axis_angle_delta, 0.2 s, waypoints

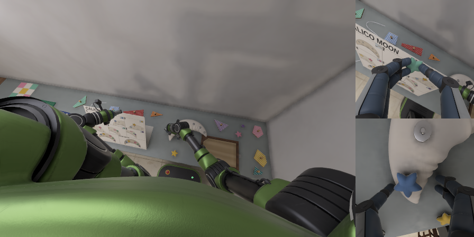R 407 113 21, 0 0 -100, -28 -96 0, 83, tips 0 -51 145, 12 50 146, -12 50 147. L 368 437 332, 57 15 -81, 40 -91 11, 14, tips 0 16 145, 12 -15 146, -12 -15 146. Base. Head 11 64. Camera 93 13 985, 43 8 -90, 19 -98 0

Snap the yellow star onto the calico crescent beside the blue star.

right position: 0.0 0.0 0.0; gripper: 7.4; thumb: 0.0 0.5 0.0; index: 0.0 -0.5 0.0; middle: 0.0 -0.5 0.0
left position: 0.0 0.0 0.0; rotation: 0.99 -0.16 -0.04 0.1; gripper: 0.0; thumb: 0.0 -1.3 -0.5; index: 0.0 1.4 -0.6; middle: 0.0 1.2 -0.5
base: 0.0 0.0 0.0
